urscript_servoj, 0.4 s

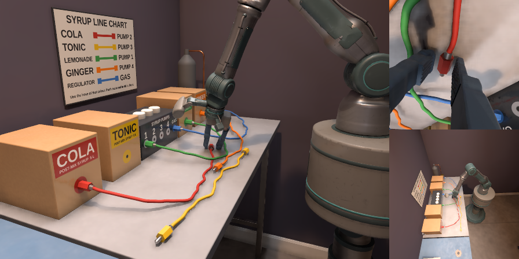R joints -34 38 121 -64 18 144, 483 226 23, 32 -12 -94, 72 68 16, 31. Torso joints 236. Base. Camera -217 977 382, 69 -67 -28, -70 -72 0
servoj([-0.6011, 0.6709, 2.1188, -1.1205, 0.3176, 2.5083])
rq_move(168)
set_torso([0.236])
set_base([0.000, 0.000, 0.0000])

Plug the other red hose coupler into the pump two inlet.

servoj([-0.6009, 0.6885, 2.1154, -1.1634, 0.3108, 2.5530])
